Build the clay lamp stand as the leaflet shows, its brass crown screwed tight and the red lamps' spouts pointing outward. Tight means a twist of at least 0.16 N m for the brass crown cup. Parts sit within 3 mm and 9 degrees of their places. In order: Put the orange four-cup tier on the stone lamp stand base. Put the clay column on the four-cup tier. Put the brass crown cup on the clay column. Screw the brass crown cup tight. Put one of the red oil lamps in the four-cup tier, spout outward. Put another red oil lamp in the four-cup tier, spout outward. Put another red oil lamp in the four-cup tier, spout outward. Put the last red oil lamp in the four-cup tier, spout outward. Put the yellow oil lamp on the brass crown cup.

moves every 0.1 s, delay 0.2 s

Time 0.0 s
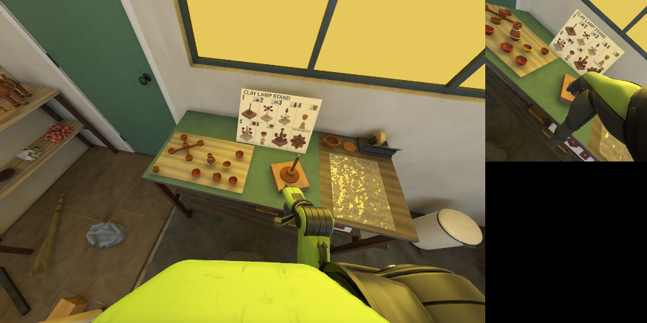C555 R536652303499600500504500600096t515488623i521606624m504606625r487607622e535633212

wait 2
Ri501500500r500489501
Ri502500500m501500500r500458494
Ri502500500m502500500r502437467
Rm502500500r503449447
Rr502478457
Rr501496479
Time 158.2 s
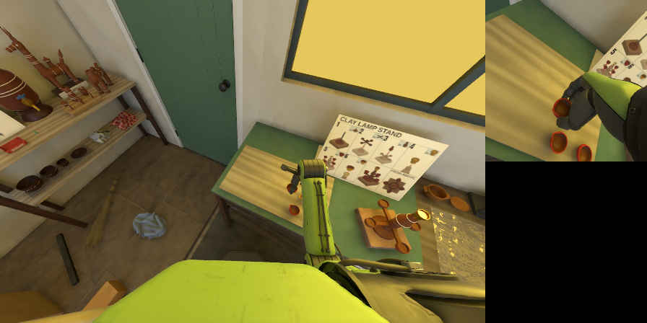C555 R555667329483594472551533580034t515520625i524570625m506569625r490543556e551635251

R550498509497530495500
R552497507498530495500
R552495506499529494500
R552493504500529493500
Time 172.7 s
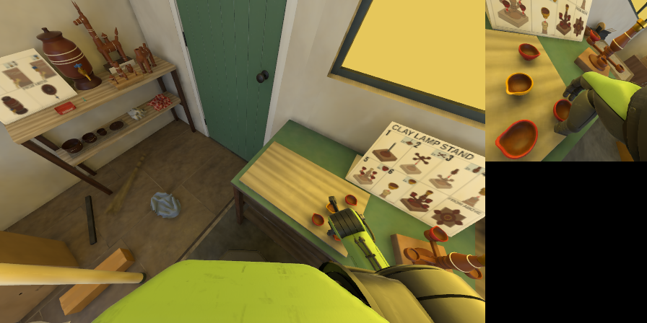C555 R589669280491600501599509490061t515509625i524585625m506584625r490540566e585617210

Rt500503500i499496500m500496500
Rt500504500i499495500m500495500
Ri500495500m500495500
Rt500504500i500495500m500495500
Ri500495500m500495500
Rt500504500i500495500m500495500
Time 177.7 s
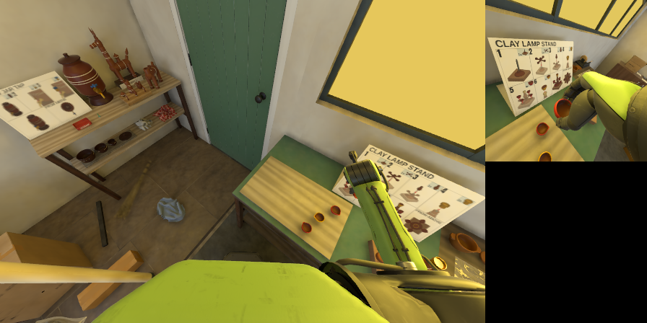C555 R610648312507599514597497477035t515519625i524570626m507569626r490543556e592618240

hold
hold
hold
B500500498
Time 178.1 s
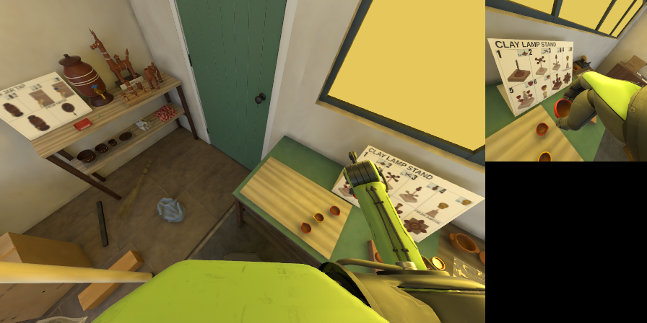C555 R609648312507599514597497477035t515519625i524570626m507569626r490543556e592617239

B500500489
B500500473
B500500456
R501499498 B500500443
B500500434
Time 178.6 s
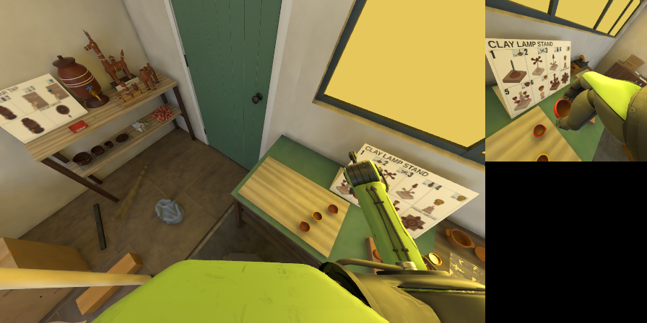C555 R610648312507599514597497477035t515519625i524570626m507569626r490543556e593617239

B500500429
R500500500500500500500 B500500430
B500500435
B500500444
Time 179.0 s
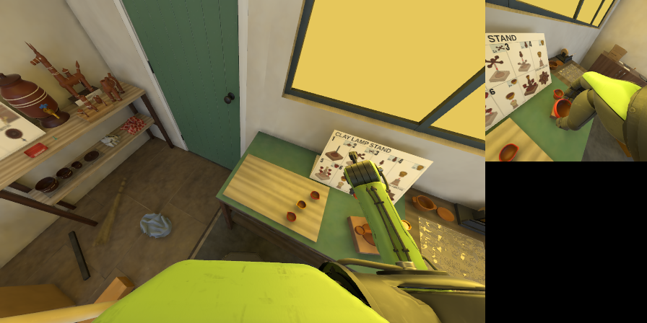C555 R610648312507599514597497477035t515519625i524570626m507569625r490543556e592617239

R499499500 B500500458
B500500474
R499499501
hold
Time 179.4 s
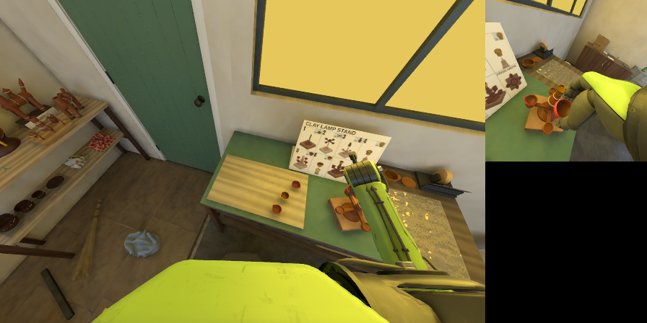C555 R610648312507599514597497477035t515519625i524570626m507569625r490543556e593617238

hold
R499500500
hold
hold
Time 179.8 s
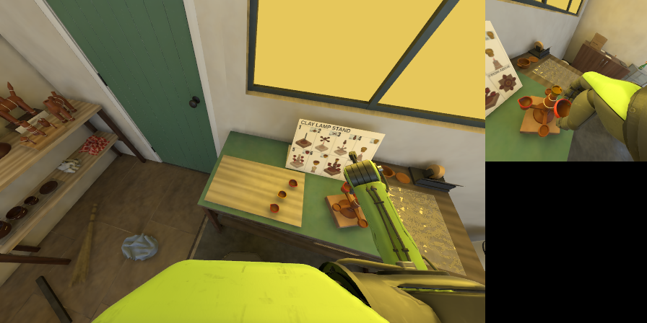C555 R610648312507599514597497477035t515519625i524570626m507569625r490543556e593617239

hold
hold
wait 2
R502504502500503501500
R503510504500507502500
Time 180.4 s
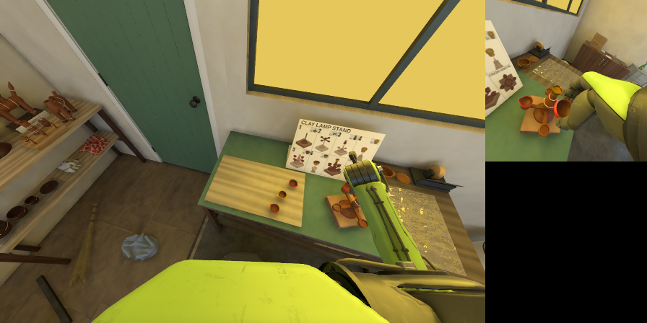C555 R609648312507599514597497477035t515519625i524570626m507569625r490543556e592617239

R505519506500513504500
R505527507500518506500
R503537506498522507500
R500543504496524508500
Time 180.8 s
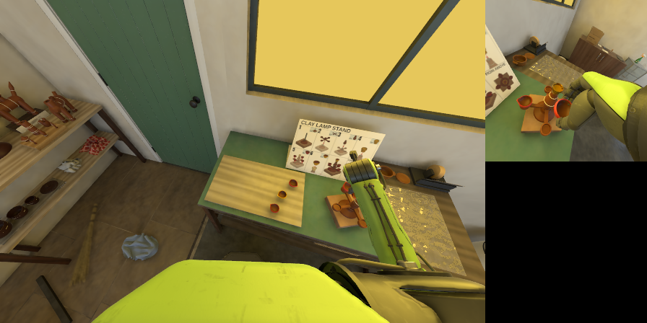C555 R611652314504599514595500468035t515519625i524570626m507569625r490543556e590619243

R497545499494522508500
R494542496493518506500
R495534496495512504500
R498525498498507502500
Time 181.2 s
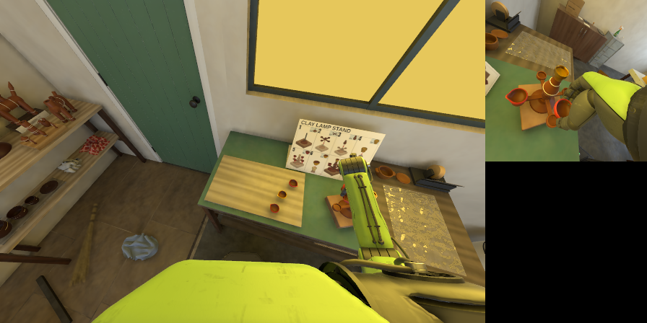C555 R611669315497600508579507439035t515519625i524570626m507569625r490543556e582623253

R500518500500503501500
R500512500501501501500
R499508500t500513497i500494498m499493497
R500505500
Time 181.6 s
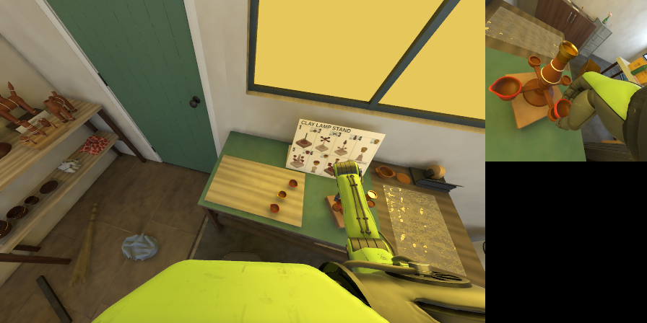C555 R609681314493600504570508429035t515519625i524570626m507569625r490543556e578624258

R500502500
hold
hold
R500502499500501500500
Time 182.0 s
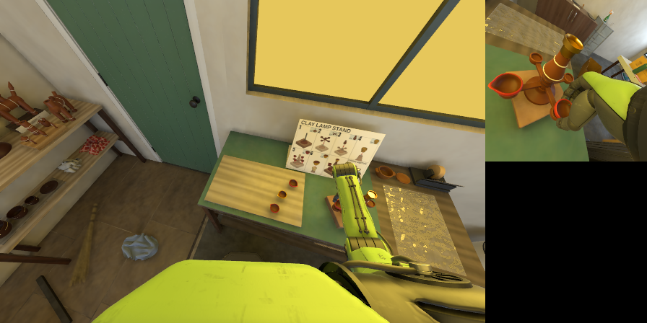C555 R609684314492600505570509429035t515519624i524569625m506569625r490543556e577624259

R500503498
R499503498
R500503498
R500503499
R500503500
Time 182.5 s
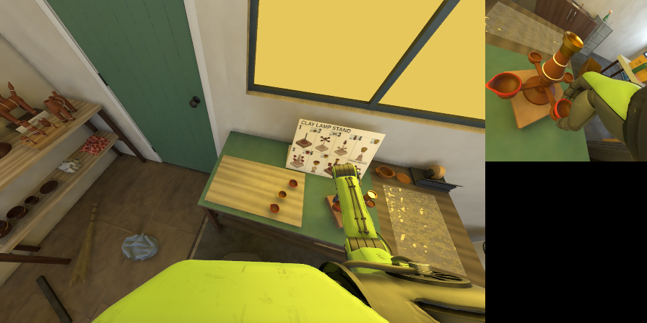C555 R609685313492600505569509428035t515519624i524569625m506569625r490543556e577624258

R500503500
R500502500
hold
hold
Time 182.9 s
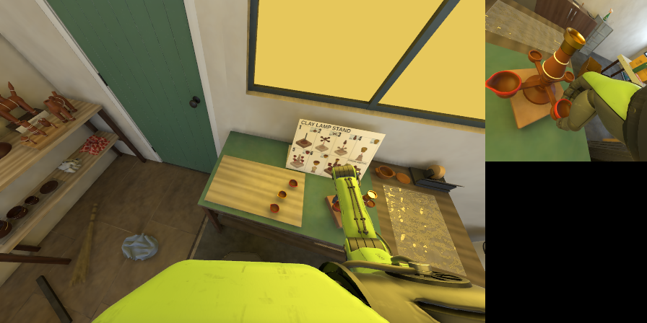C555 R609686313492600505569509428035t515519624i524569625m506569625r490543556e577624258

hold
Rt501507499i499497499m500497499
Rt499500500i500499500m500499500
Rt500498500i500501500m500501500
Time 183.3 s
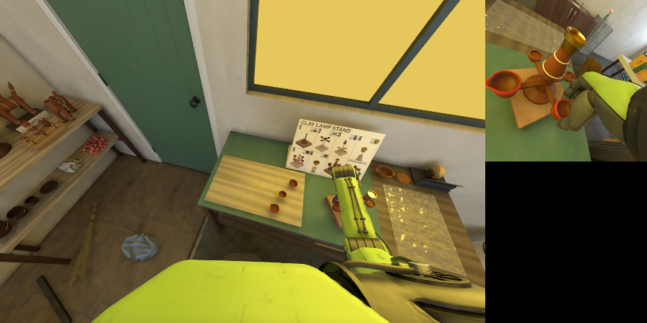C555 R609687313492600505569509428035t515519624i524569625m506569625r490543556e577624258

Rt500498500i500503500m500503500
Rt500497500i500504500m500504500
Rt500493500i500509500m500510500r500499502
Rt500491500i500511500m500512500r500498506
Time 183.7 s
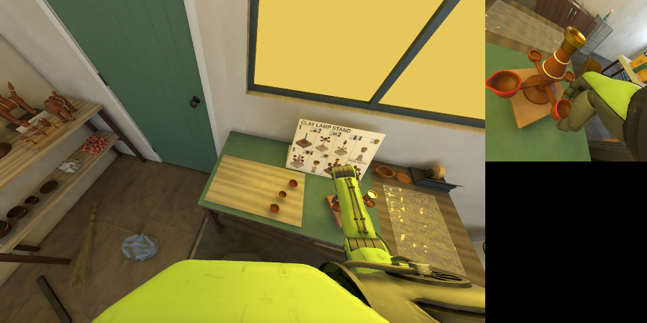C555 R609687313492600505569509428040t515517624i524572625m506571625r490543556e577624258

Rt500495500i500509500r500497507
Ri499505500r500498506
Rr500499504
Rr500500503
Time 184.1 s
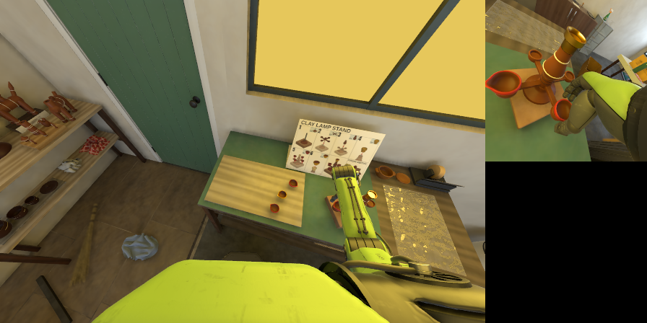C555 R609687313492600505569509428059t514509624i524583625m506583625r490540562e577624258

hold
R499496500
R499488500
R499477502500498499500
R499466506501495498500
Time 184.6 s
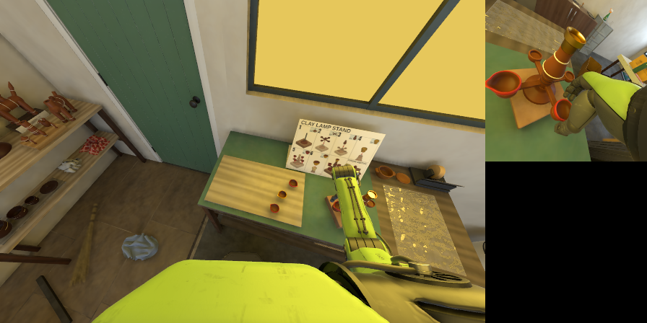C555 R609686313492600505569509428060t514509624i523584625m506584625r490540566e577624258

R495463511502488500500
R488468515501479504500
R482481516499473507500
R480494515497471508500
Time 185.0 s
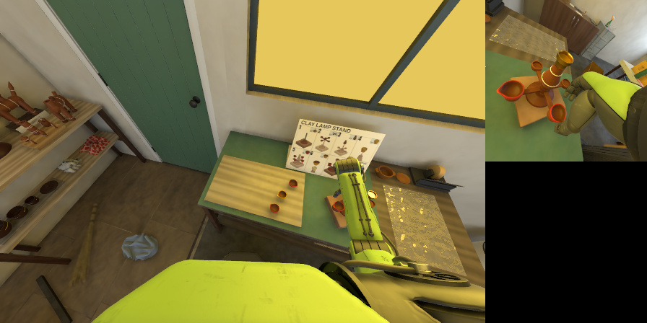C555 R609674316493600506575509435060t514509624i523584625m506584625r490540566e579623257

R479505515497471508500
R480510518499470507500
R481513521501470506500
R481515523502470505500
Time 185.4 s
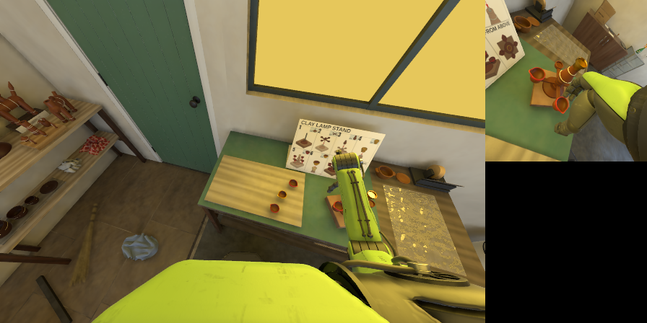C555 R601669322482598498594517470060t514509624i523584625m506584625r490540566e578624257

R480515523502469504500
R480516523503469503500
R480517522504470502500
R479517522504470500500
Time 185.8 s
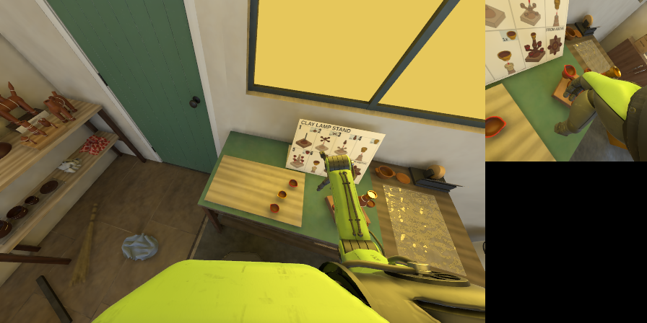C555 R593675331477597490596525513060t514509624i523584625m506584625r490540566e572626258

R478517522505469499500
R478516522506469498500
R478516521506471497500
R478515520506472496500
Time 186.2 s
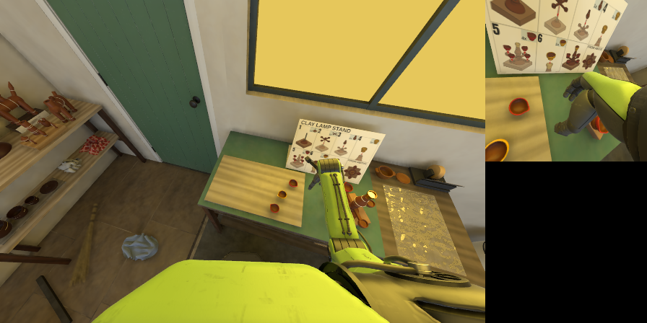C555 R584682340482597485580524555060t514509624i523584625m506584625r490540566e566629259

R481513517506476495500
R485510512505482496500
R489506508504488497500
R492504505503493498500
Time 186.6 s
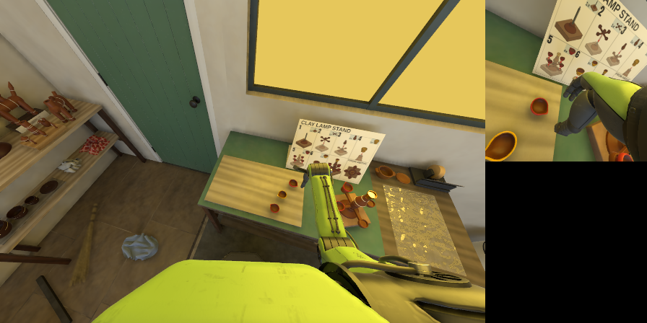C555 R576689348493599488553514584060t514509624i523584625m506584625r490540566e560630260

R496503503502496499500
R497502502501497499500
hold
R499500501
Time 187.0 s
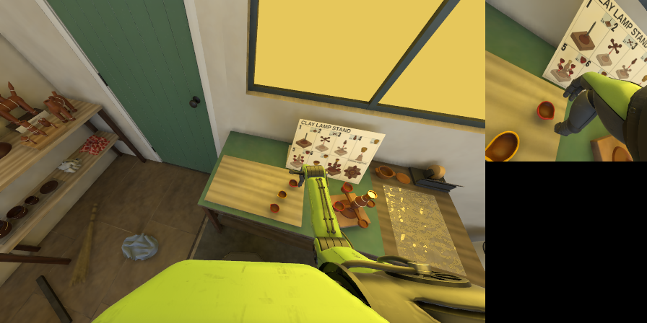C555 R573691351498600491542509590060t514509624i523584625m506584625r490540566e558631260

R499500501500499500500
hold
hold
hold
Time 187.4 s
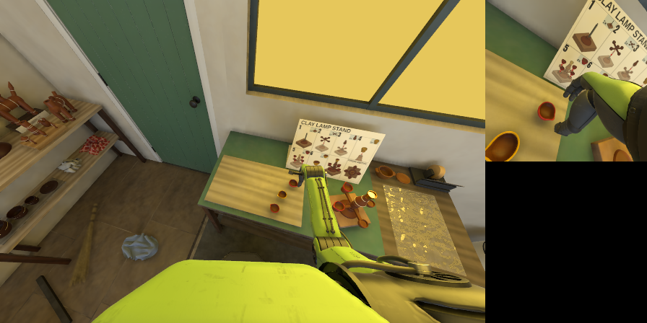C555 R573691352499600492540508591060t514509624i523584625m506584625r490540566e558631260

R495504502501499501500
R490510504501498501500
R488518505500498502500
R490522505500498501500
R494522503500498501500
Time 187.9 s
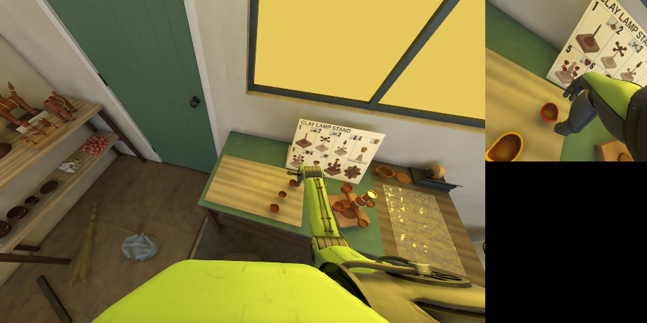C555 R570693353498600492538508592060t514509624i523584625m506584625r490540566e556631261

R498517501
R500512499500499500500
R500508499
R500505500
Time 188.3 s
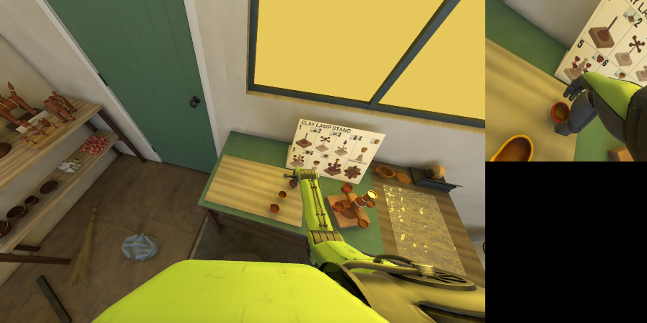C555 R568702354497600492536509593060t514509624i523584625m506584625r490540566e554630265

R500504501
R500503501
R500502500
hold
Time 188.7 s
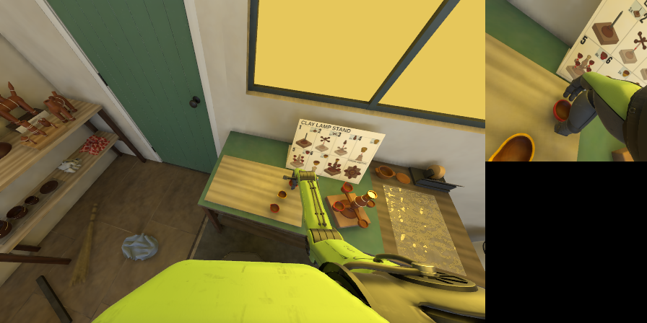C555 R568705354497600492535509593060t514509624i523584625m506584625r490540566e554630266

hold
Rt501505500i500495500m500495500
hold
Rt500505500i500495500m500495500
Rt500504500i500495500m500495500
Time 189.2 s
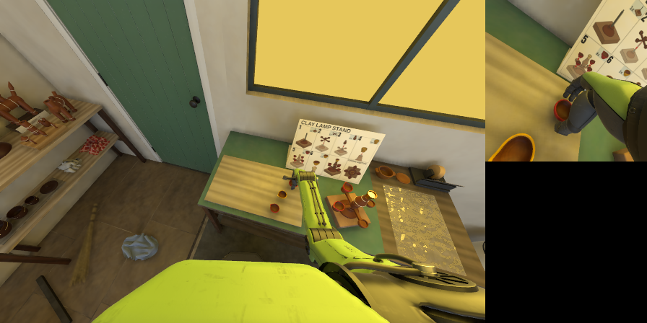C555 R568705354497600492535509593055t515511624i523581625m506582625r490540566e554630266

Rt500504500i500495500m500495500
Rt500504500i500495500m500495500
Rt500504500i500496500m500496500
Rt500504500i500496500m501496500
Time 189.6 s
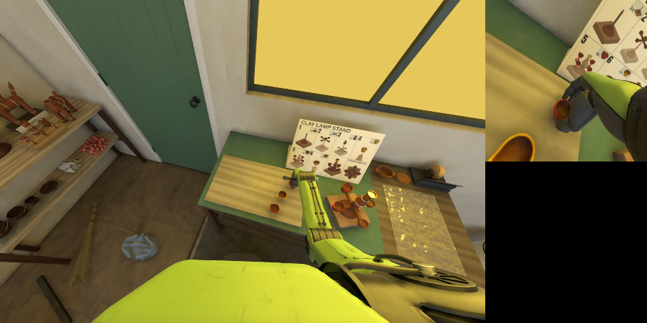C555 R568705354497600492535509593045t515516624i523576625m506576625r490540566e554630266

Rt500504500i500496500m501496500
Rt500499500i500501500m500496500
Rt500503500i500499500m500499500
Rt501508498i500497499m500498499r500500498
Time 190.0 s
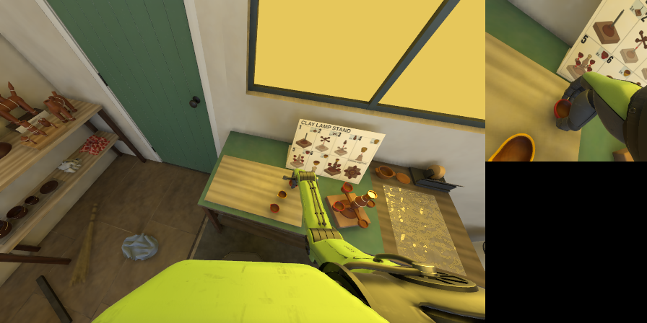C555 R568705354497600492535509593038t515518625i524572625m507572625r490540566e554630266

Rt501514498i500495499m500497499r500500497
Rm500496498
R500497500i499494499m499494498r500500497
R500491500r500500497
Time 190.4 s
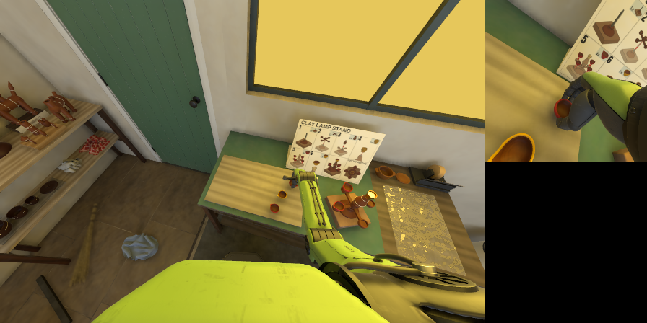C555 R568705354497600492535509593036t515520624i524572625m507572625r490540564e554630266

R499482499
R498472497r500500497
R491463491
R481456481499499501500t500511498r500501497
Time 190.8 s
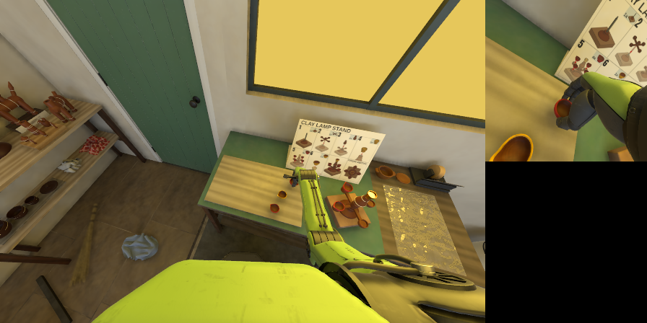C555 R568700354497600492535508593036t515520624i524572625m506571625r490540560e554630264

R475457473499497501500
R476463471499497501500
R481472475499498501500r500501499
R487482483499498501500
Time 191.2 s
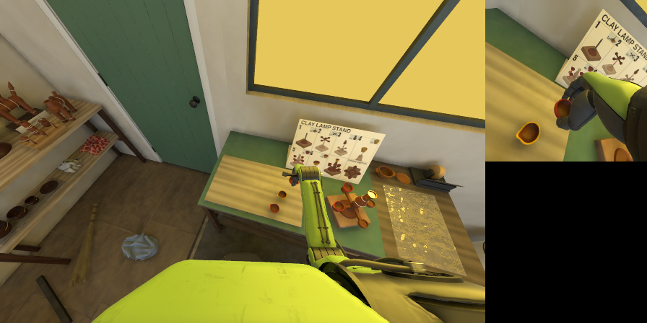C555 R560682345497600492533509594036t515520624i524572625m506571625r490541557e553634254

R492490490
Rr500501499
R498499499
hold
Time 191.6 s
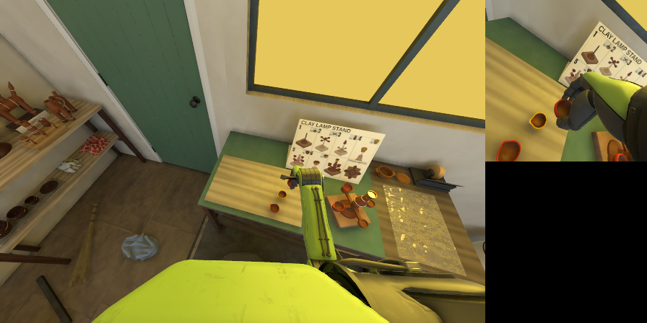C555 R556675339496600491531510595036t515520624i524572625m506571625r490542556e551635247

R499500500
hold
hold
R499500501
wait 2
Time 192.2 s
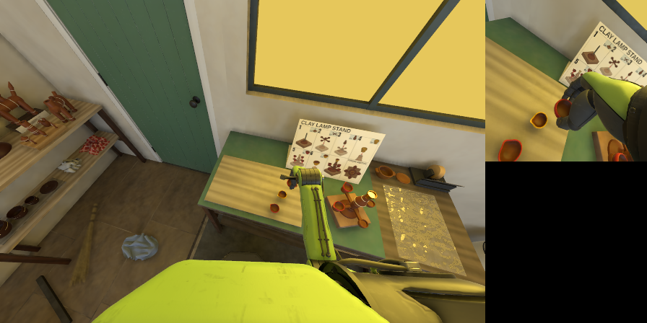C555 R555675339496600491531510595036t515520624i524572625m506571625r490543556e551635247

R500500500
hold
B500500499
B500500493
B500500481
B500500467
R501500499 B500500454
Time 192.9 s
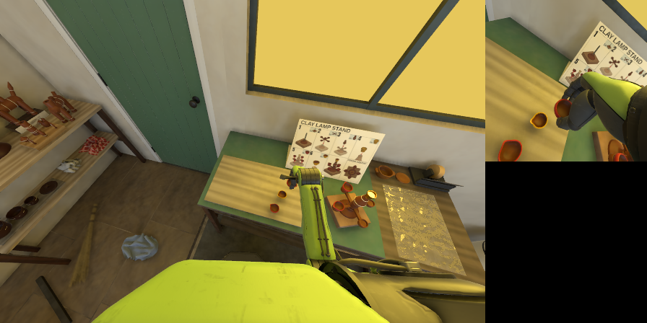C555 R555675339496599491531510595036t515520624i524572625m506571625r490543556e551635247

B500500443
R501500499 B500500434
B500500428
R500500499500501500500 B500500424
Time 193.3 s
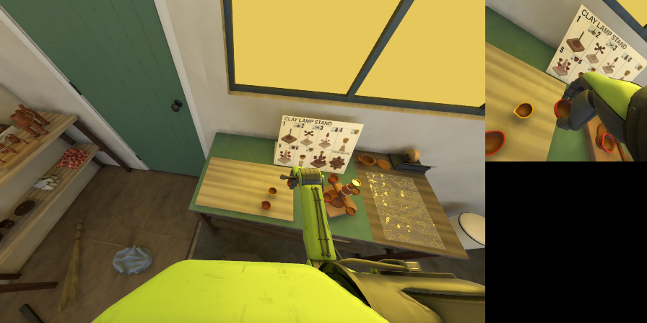C555 R556675339496599491531510595036t515520624i524572625m506571625r490543556e551635247

B500500422
B500500423
B500500427
B500500434
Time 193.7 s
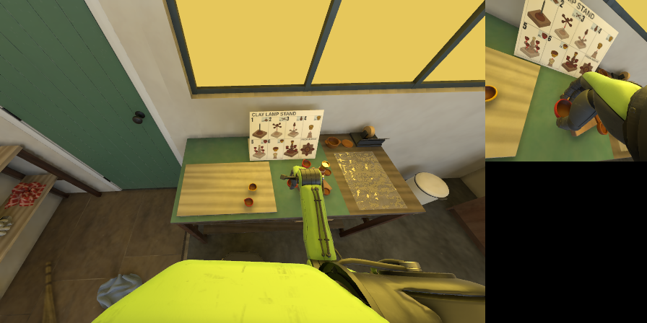C555 R556675339496599491532510594036t515520624i524572625m506571625r490543556e552635245

B500500442
B500500453
B500500465
R499500501 B500500478
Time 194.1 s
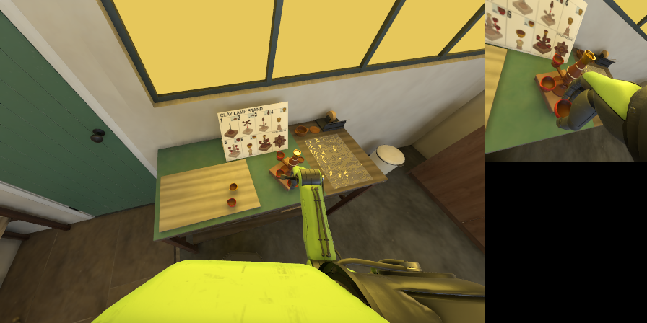C555 R556675339496599491532510594036t515520624i524572625m506571625r490543556e551635247

hold
R499499501500499500500
R499499501
Rt499511498m501494499
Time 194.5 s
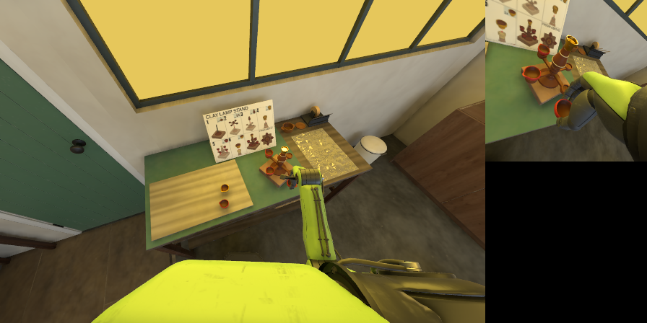C555 R555675339495599491532510594036t515520624i524572625m506571625r490543556e551635247

hold
hold
hold
hold
